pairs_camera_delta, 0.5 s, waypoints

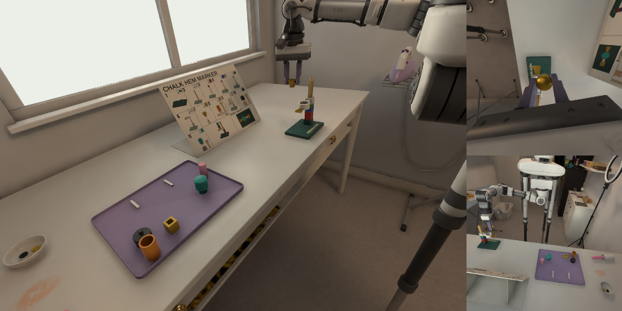R 217 -274 798, 11 85 51, -88 -16 45, 29. Base. Camera 436, -11 -85 -52

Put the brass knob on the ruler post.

position x=+65 y=-67 z=+58 rotation rx=-1.8 ry=-14.9 rz=-9.3 grip=-5 | base forward=+0 left=+0 turn_left=+0.0
